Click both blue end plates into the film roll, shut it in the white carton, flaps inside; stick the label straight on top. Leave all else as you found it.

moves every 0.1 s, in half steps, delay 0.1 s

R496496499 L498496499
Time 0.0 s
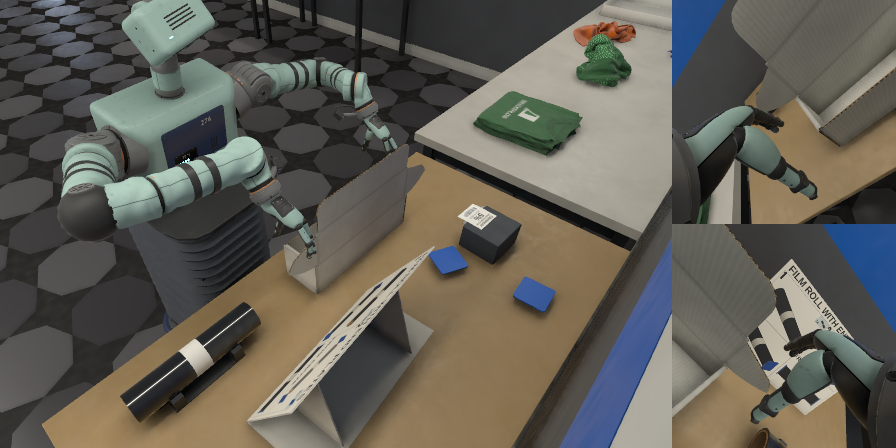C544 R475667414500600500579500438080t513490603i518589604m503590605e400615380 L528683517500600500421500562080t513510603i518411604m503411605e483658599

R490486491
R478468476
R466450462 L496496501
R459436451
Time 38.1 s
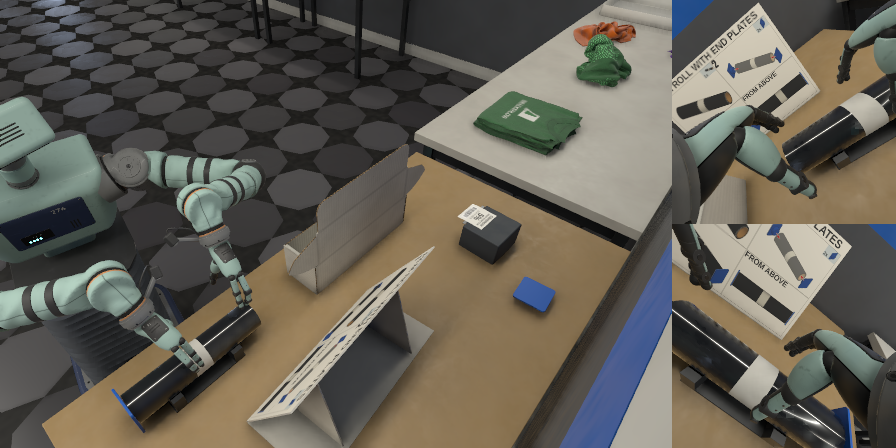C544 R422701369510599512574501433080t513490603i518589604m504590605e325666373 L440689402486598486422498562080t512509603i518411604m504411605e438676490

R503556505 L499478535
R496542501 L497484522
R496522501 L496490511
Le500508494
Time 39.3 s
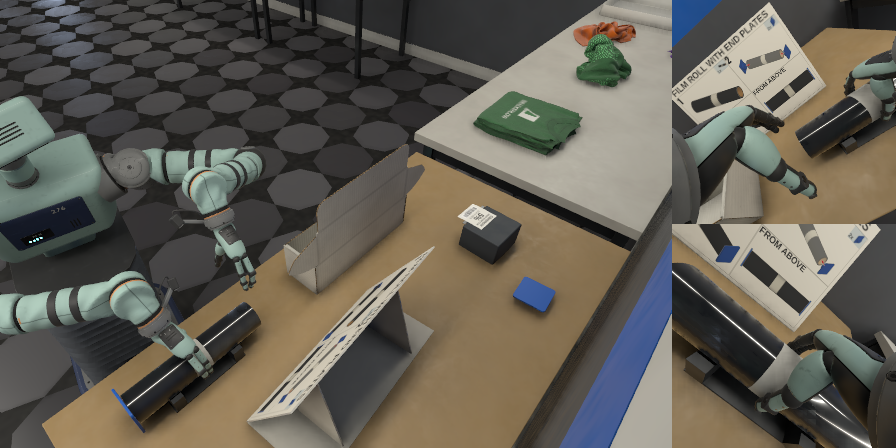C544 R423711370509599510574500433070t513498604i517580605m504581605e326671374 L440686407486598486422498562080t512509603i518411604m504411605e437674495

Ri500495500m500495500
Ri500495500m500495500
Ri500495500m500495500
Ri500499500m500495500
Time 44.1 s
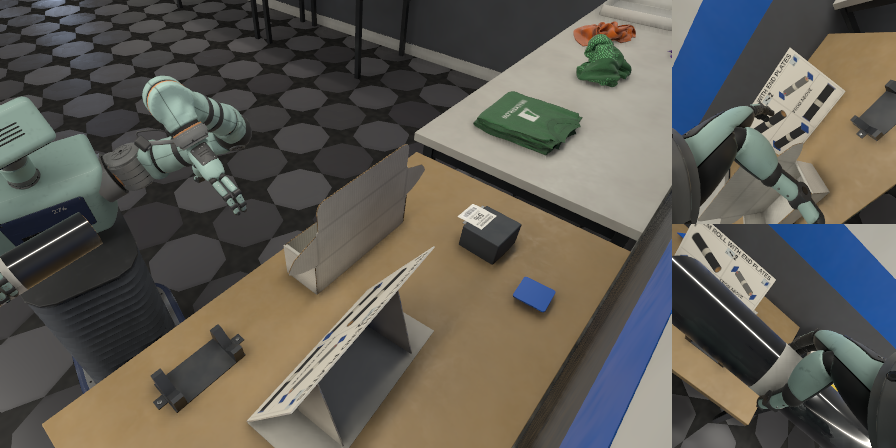C544 R366635362510599510574500433060t513502605i517574605m504575605e283630358 L442639417505600506428499569080t513532589i518390590m503389591e436643487

B510525502
B513530502
L499496504 B515536502
B516541503
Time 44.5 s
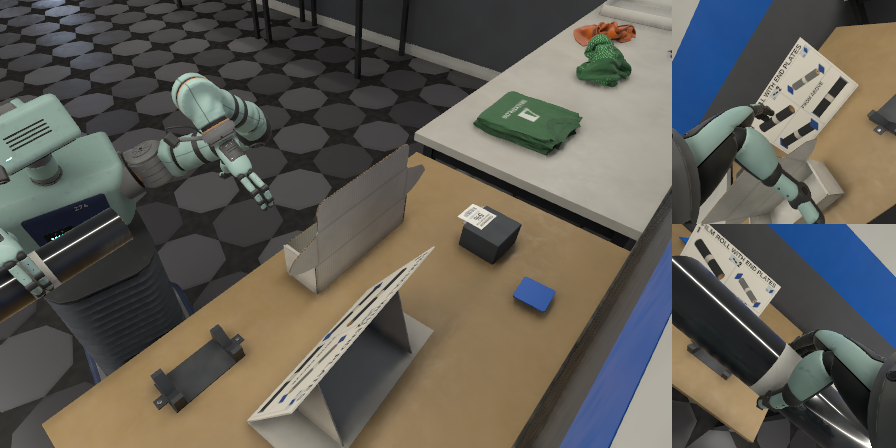C544 R381635365509599510574500433060t513502605i517574605m504575605e298630361 L457639421505600506427499569080t513532589i518390590m503389591e450643491

B518545503
B520549503
B521553504
B523556504
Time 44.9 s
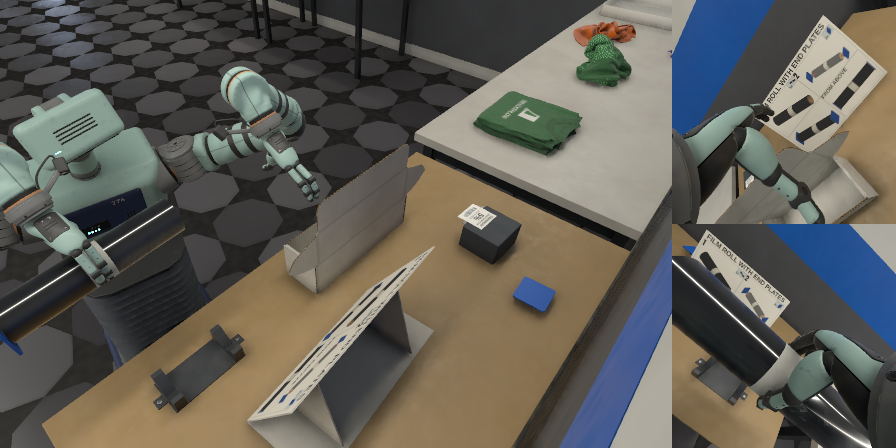C544 R405635371509599510575500434060t513502605i517574605m504575605e322630366 L480639428505600506427499568080t513532589i518390590m503389591e473643497

B524558504
B525561504
B525563504
B526565505
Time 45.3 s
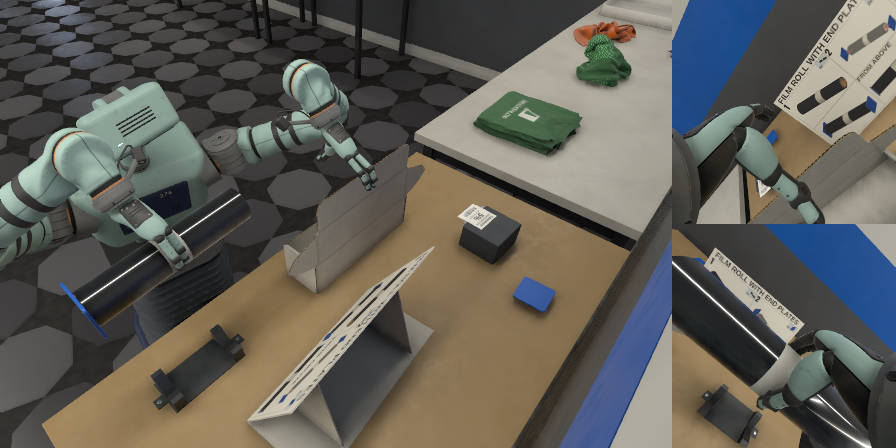C544 R435635379509599511576500435060t513502605i517574605m504575605e352630373 L510639437505600506426499567080t513532589i518390590m503389591e502643506

B527566505
B527566504
B526566504
B526565505
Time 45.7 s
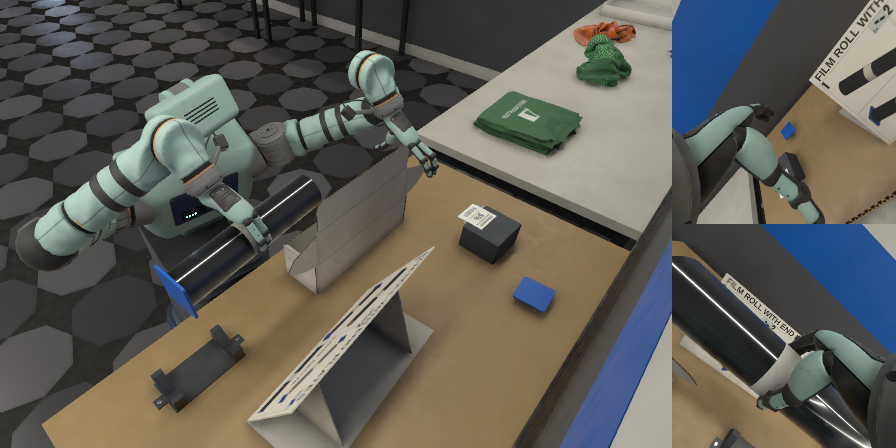C544 R468635388509599511577500436060t513502605i517574605m504575605e384630381 L542640447504600506425499566080t513532589i518390590m503389591e532643516

B526564505
B525562504
B524560504
B523558504
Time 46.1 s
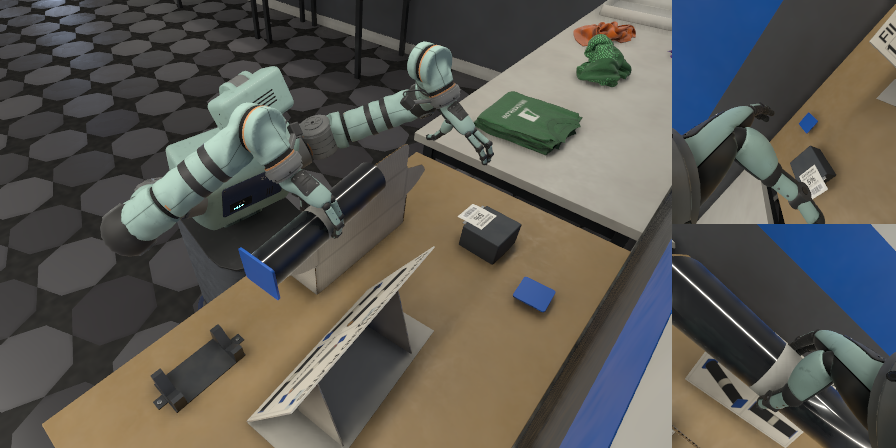C544 R499635398509599511578500437060t513502605i517574605m504575605e415630388 L572640457504600506424499565080t513532589i518390590m503389591e561643526

B522554504
B521551504
B519547503
B517542502
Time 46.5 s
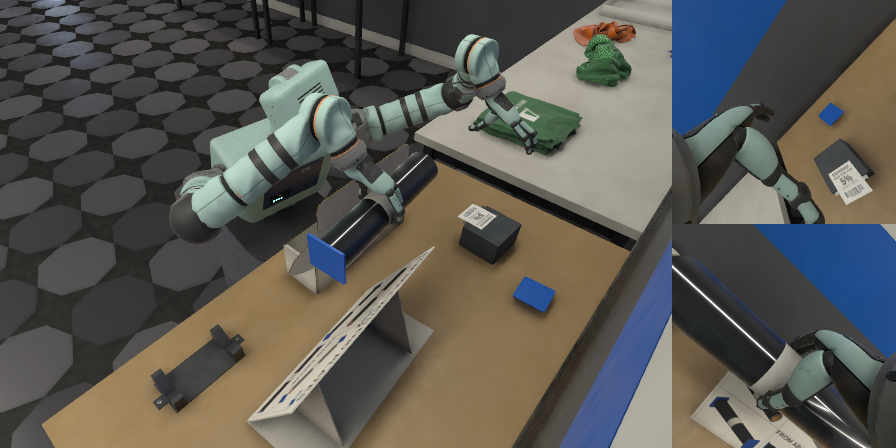C544 R525635405508599511578500438060t513502605i517574605m504575605e440630395 L596640466504600506423499564080t513532589i518390590m503389591e585643534

B516538503
B514533503
B511528502
B509522501
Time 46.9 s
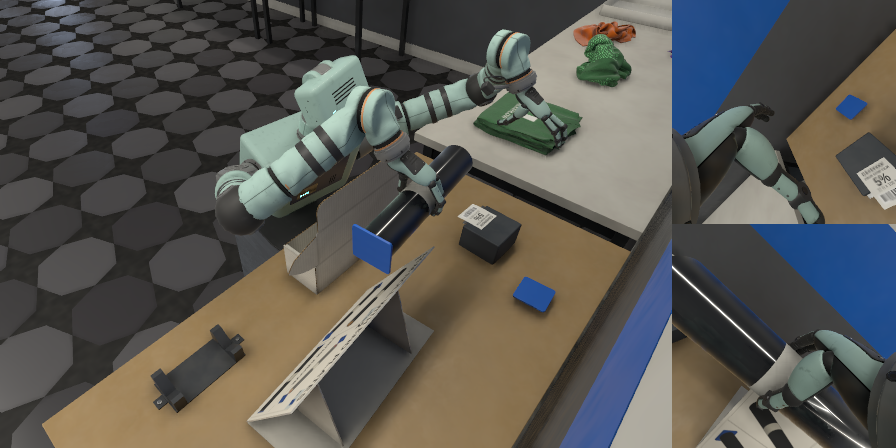C544 R541635410508599511579500439060t513502605i517574605m504575605e457630400 L613640472504600506423499563080t513532589i518390590m503389591e600643540

B507516501
B504511501
hold
hold
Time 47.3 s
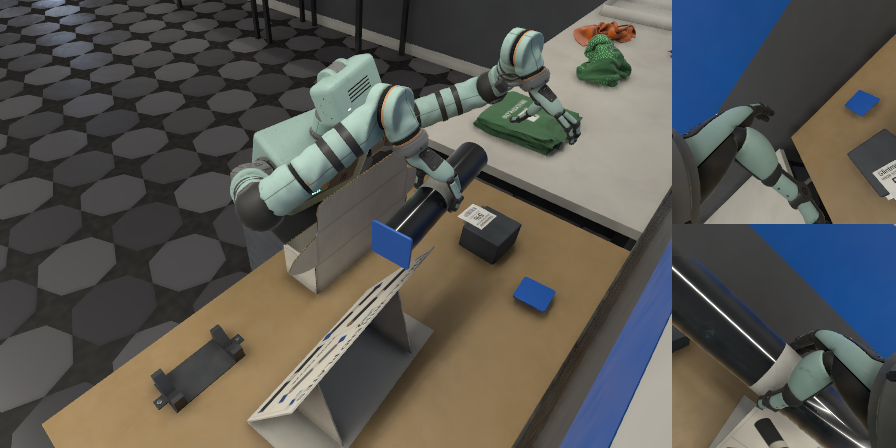C544 R547635412508599511579500439060t513502605i517574605m504575605e462630401 L618640474504600506423499563080t513532589i518390590m503389591e606643542

hold
hold
hold
hold
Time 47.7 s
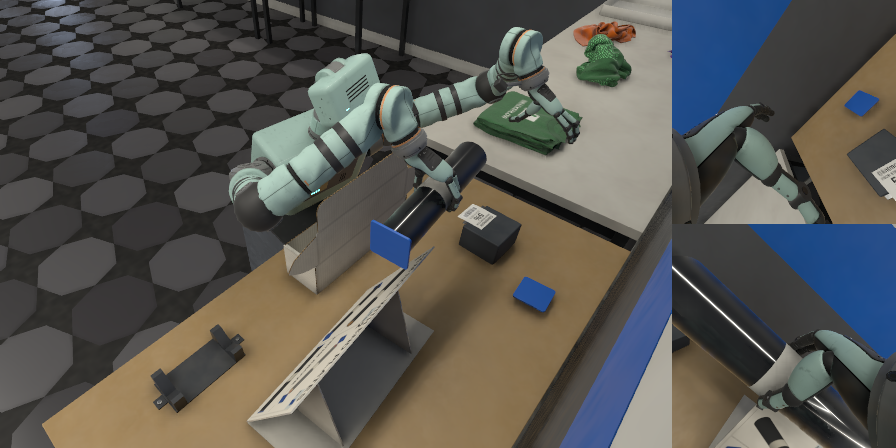C544 R546635412508599511579500439060t513502605i517574605m504575605e463630401 L617639473504600506422499563080t513532589i518390590m503389591e606643542

hold
hold
L495518482503500499500t500499501i500501501m500501501e504508489
L498544460503500497500t500493506i500507505m500507505e508518475
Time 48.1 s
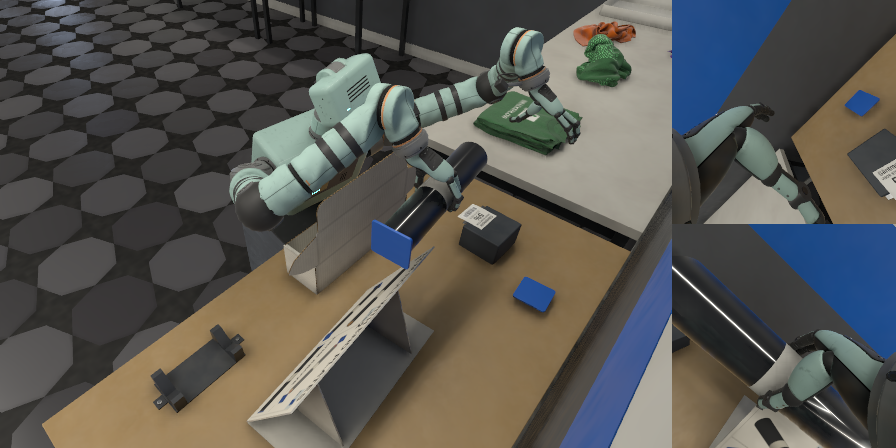C544 R546635412508599511579500439060t513502605i517574605m504575605e463630401 L617641472504600507423499563080t513531589i518390590m503389591e606643541

L498564445504498495500t500489509i500512509m500512509
L499574437506498494500t500489509i500512509m500512509
L498576432506500494500i500505504m500505504
L496576432506500494500t500495503i500504503m500505503
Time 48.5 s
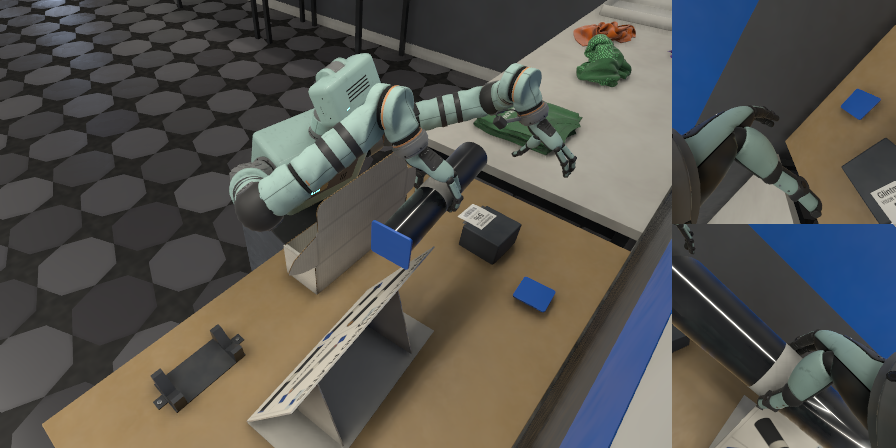C544 R546635412508599511579500439060t513502605i517574605m504575605e463630401 L618658458508599512422499562080t513520598i518402599m503401600e608650532

L496576434506498494500t500498501i500501501m500501501
L497578434506498494500t500499499i500509504m500506502
L498578432506500494500t500505497i500502501m500501501e495560429
L498578432504500493500t499500500
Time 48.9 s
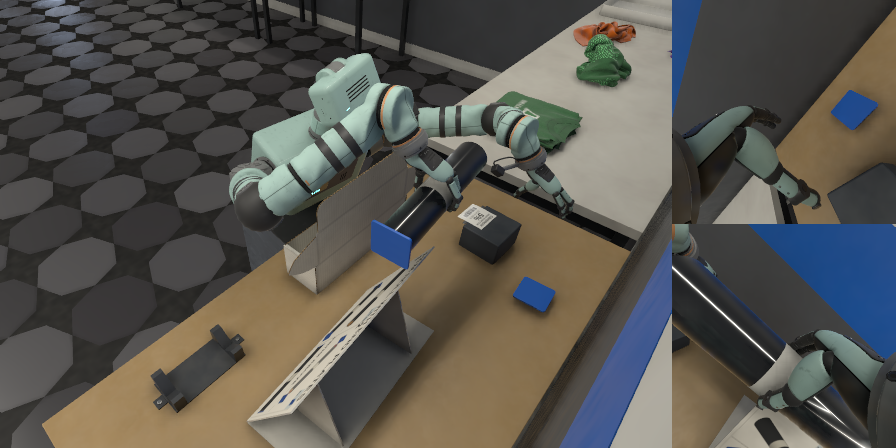C544 R546635412508599511579500439060t513502605i517574605m504575605e463630401 L618676443512598518421499562080t513518599i518407602m504405602e608660518

L498578432504498493500t500491504i500505502m500503501
L500576433504498495500t500476507i500515504m500508501
L499578435501500496500t500499500i500499499m500499500e473562437
L499576437i500493497e470560442
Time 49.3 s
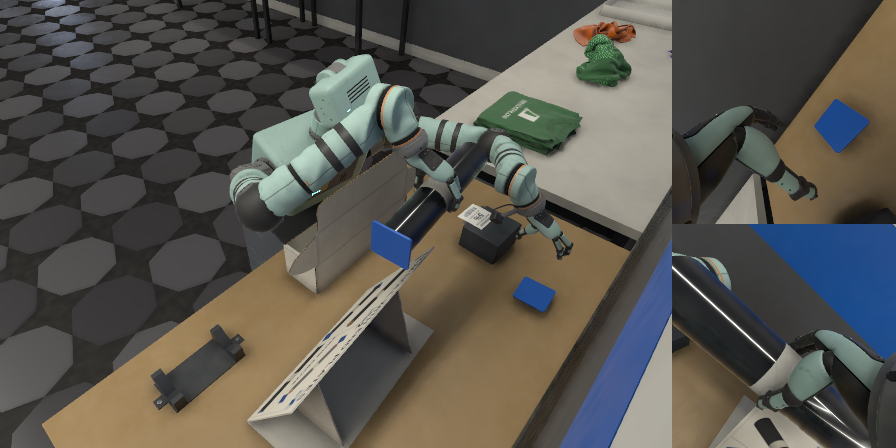C544 R546635412508599511579500439060t513502605i517574605m504575605e463630401 L619694427515597521421499561080t513505603i518415604m504409603e603672504

L498562447t500512496
L499544462
L499522483
hold
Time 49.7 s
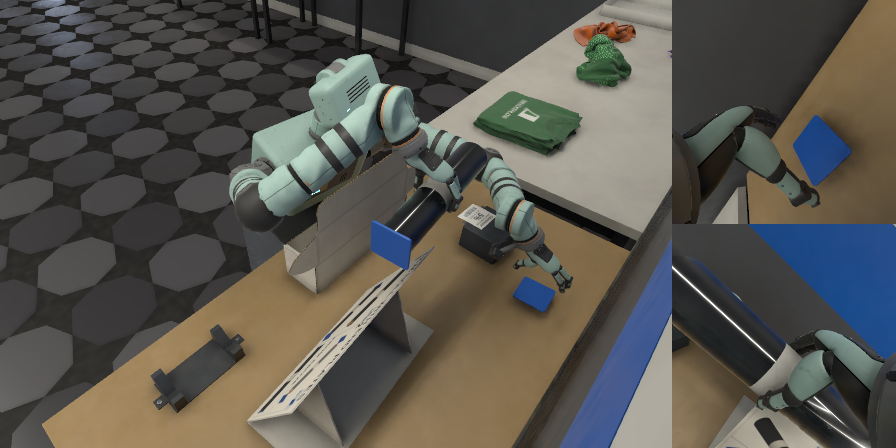C544 R546635412508599511579500439060t513502605i517574605m504575605e462630401 L619705418516596521421499561080t513517600i518405600m503404602e599678497

hold
hold
hold
L497496501
L499504502
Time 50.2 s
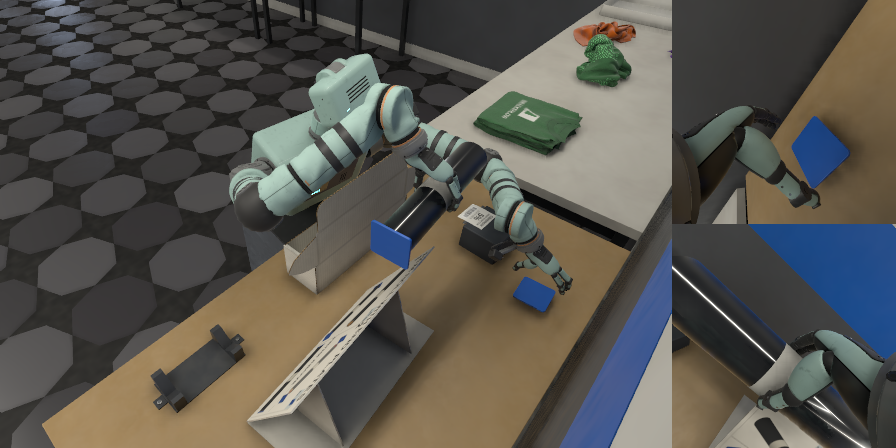C544 R546635412509599511579500439060t513502605i517574605m504575605e462630401 L619705418516597521421500561080t513517599i518405600m503404602e599678497

L501516503500502500500
L502528501500504500500
L502538501
L499542502500502500500
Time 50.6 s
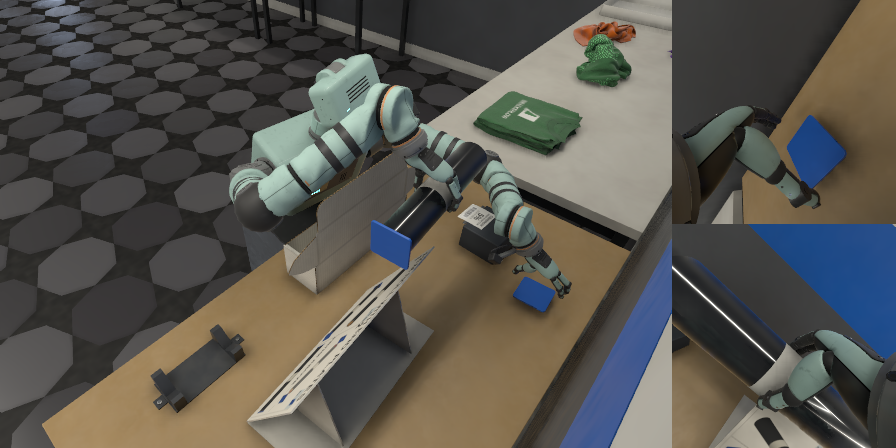C544 R546635412509599511579500439060t513502605i517574605m504575605e462630401 L619711418516597520422500562080t513517599i518405600m503404602e599681498

L497540501
L497528503
L497510503
hold
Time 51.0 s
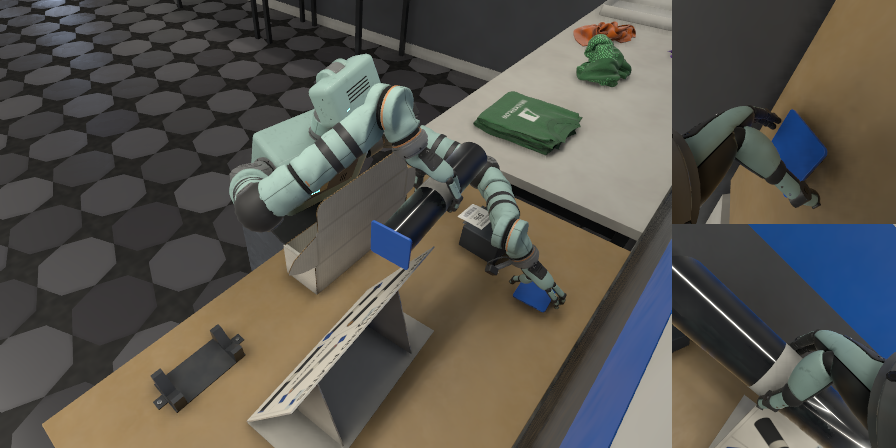C544 R546635412508599511579500439060t513502605i517574605m504575605e462630401 L620719418516597521422500563080t513517599i518405600m503404602e599685498

hold
Rt502544490 Lt500495503i500504503m500506503
hold
Li500506504m500506503
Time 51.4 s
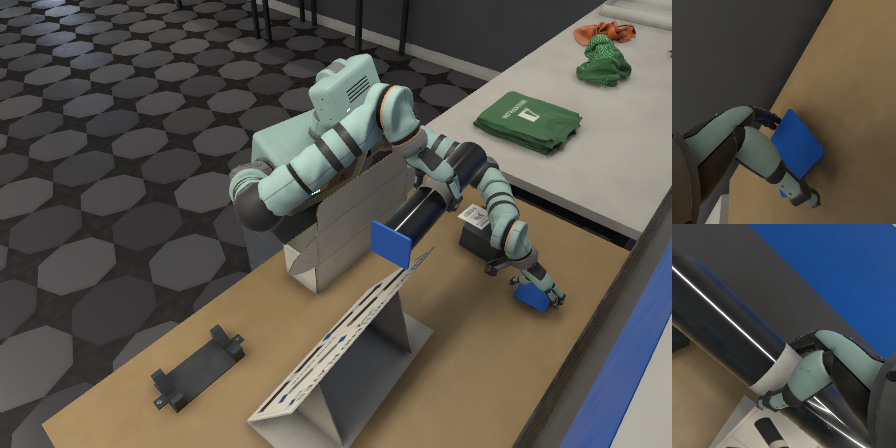C544 R546635412509599511579500439060t512502605i517574605m504575605e462630401 L620719418516597520422500563080t513515601i518406602m504407604e599685498

Lt500495502i500508503m500506501
Lt500494502m500505500
Lm500505500
Li500504500m500506500
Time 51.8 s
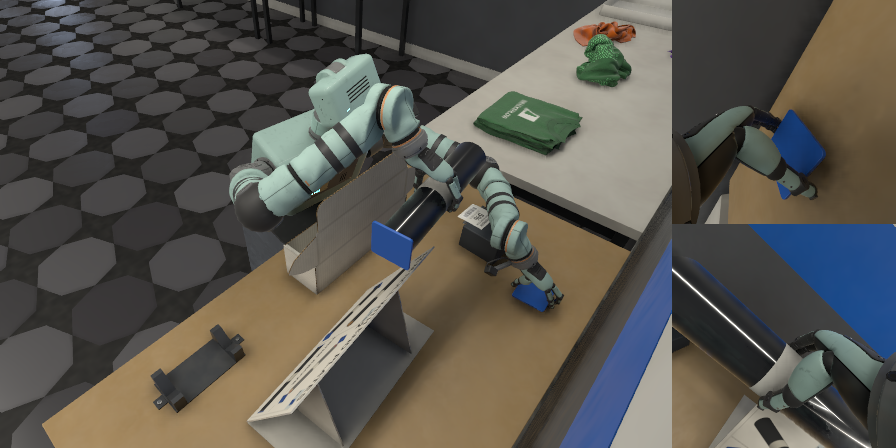C544 R546635412509599511579500439060t512502605i517574605m504575605e462630401 L620719418516597520422500563080t513509604i518413605m504414605e599685498

Lt500503499i500501500m500506500
Lm500506500
Lt500493502i500502501m500500501
Rt504544490 Lt500486503i500506501m500499500
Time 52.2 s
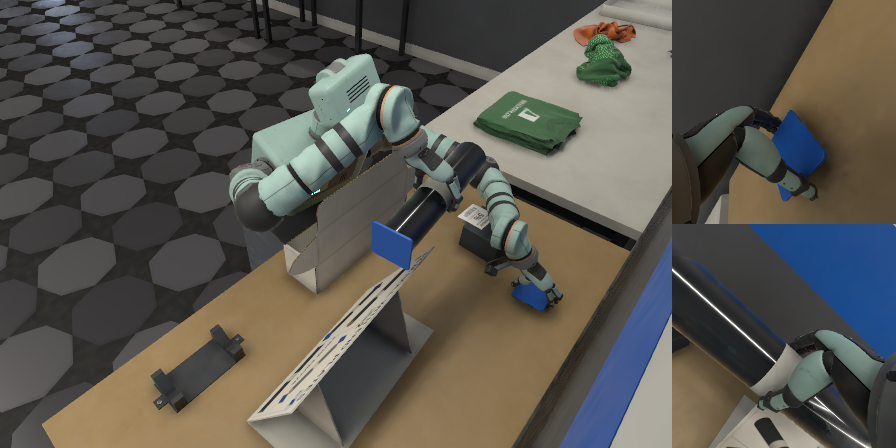C544 R546635412508599511579500439060t512502605i517574605m504575605e462630401 L620719418516597520422500563080t513511603i518415605m504419605e599685498

Lt500482503i500509501m500501500
Li500508501m500504500
Lt500488502m500506500
Li500508502
hold
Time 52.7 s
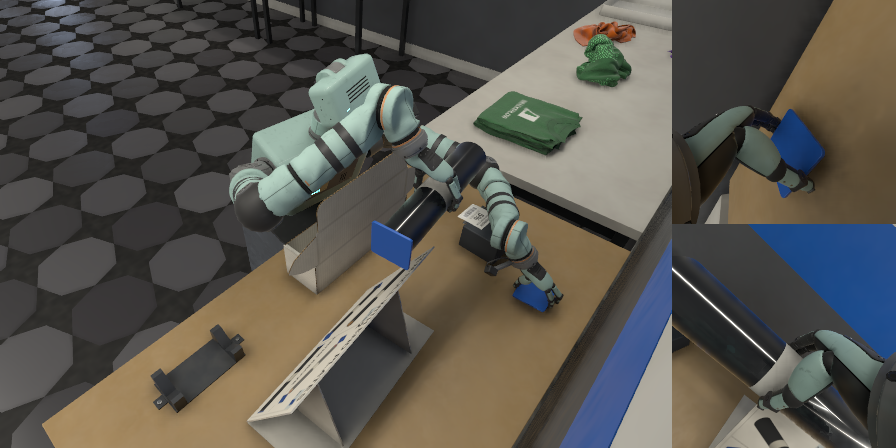C544 R546635412509599511579500439060t512502605i517574605m504575605e462630401 L620719418516597520422500563077t512506604i518416605m504417605e599685498

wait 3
L499496504
hold
L499496504
hold
hold
L499468504
Rt505544490i499467494 L500438506498500499500
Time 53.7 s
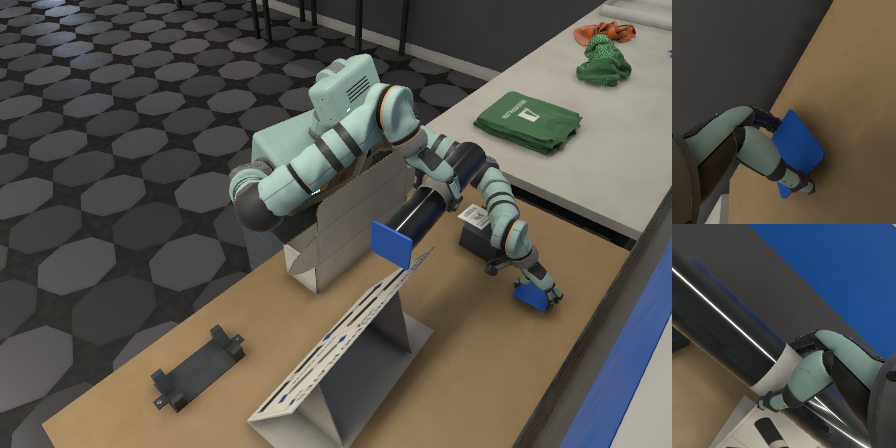C544 R546635412508599511579500439060t512502605i517574605m504575605e462630401 L620717418516597520422500563076t512506604i518417605m504417605e599684498

R489492501500502500500 L506418514494502505500
R479490500500504500500 L516412528489502509500
R471488497498506499500 L527422546483502516500
R464486495498506499500 L538436560478504523500
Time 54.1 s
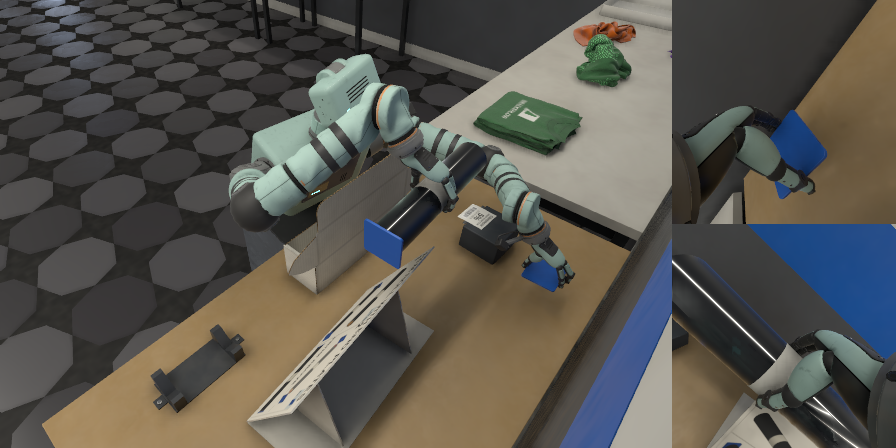C544 R542634411509599510577499437060t514502605i516574605m503574605e459629401 L624700423509599512423500564076t512506604i518417605m504417605e604677505

R462484494501508498500 L542444566476506524500
R463484493501508498500 L541448563476506522500t502488502i499508501
R466486494498506499500 L534458552481504519500
R474488496t501544490 L525468539487502515500
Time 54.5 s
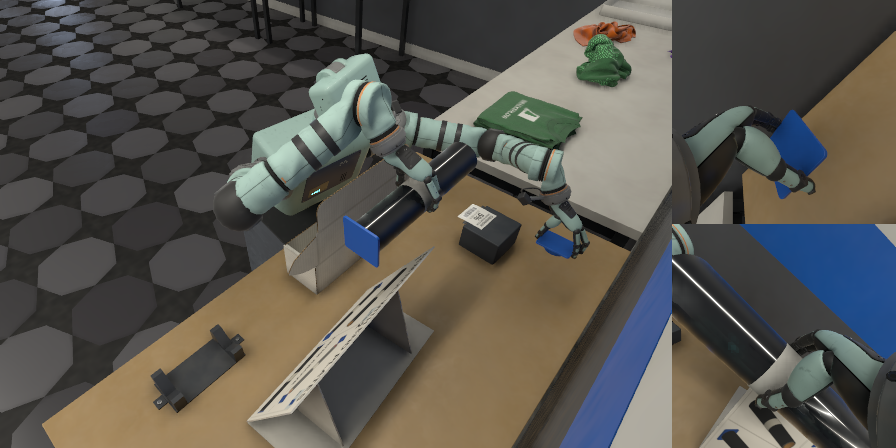C544 R535632410511599509574498432060t514502605i516574605m503574605e452628400 L632689436493600495426498568076t513506604i518417605m504417605e609675522

R486492498500502500500 L512480521493500508500
L502492507497500503500
Lt499488502
hold
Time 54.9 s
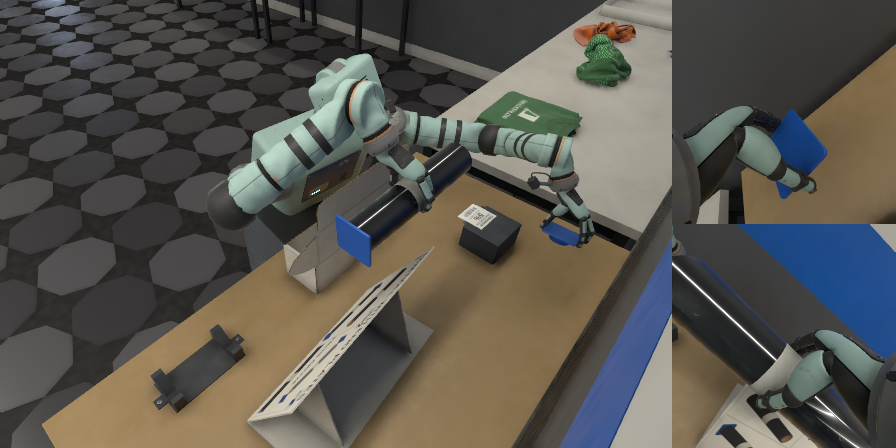C544 R533632409511599509573498432060t514502605i516574605m503574605e450628400 L634687438489599491427498568076t514506604i517417605m503417605e610675525

hold
B494498502
Rt500544490m501483497 B484494505
B473489508
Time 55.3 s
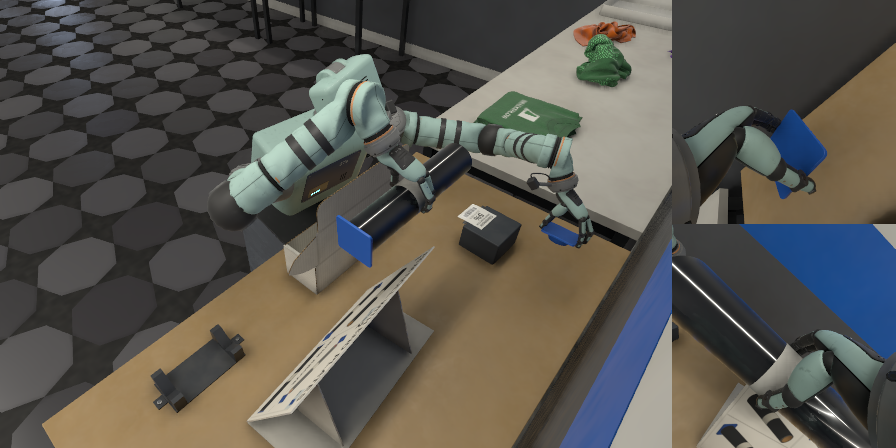C544 R533633410511599510574499432060t513502605i516574605m503574605e448628402 L633688440489599492426497567076t513506604i517417605m503417605e607675528

B463486510
R486490506 B454482513
B449479515
B444478517
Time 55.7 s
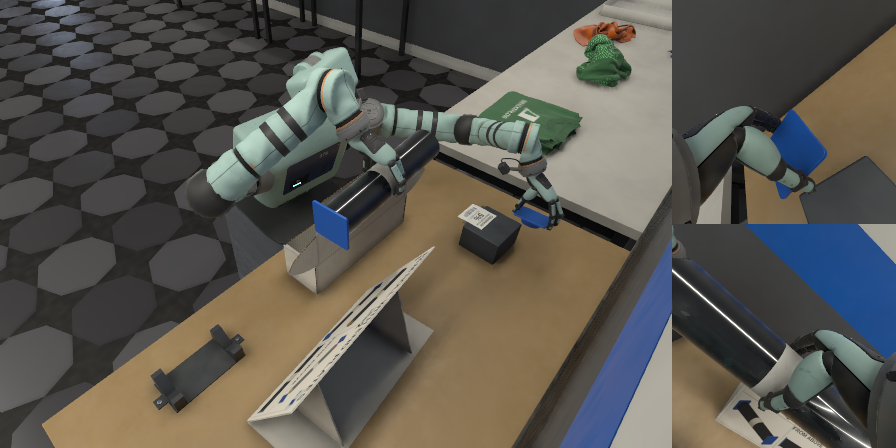C544 R517632424511599510576498435060t510502604i516574605m503575606e434628411 L616687458490599491424498564076t513506604i517417605m503417605e588675543

B442477517
B442477517
B445478516
B450480515
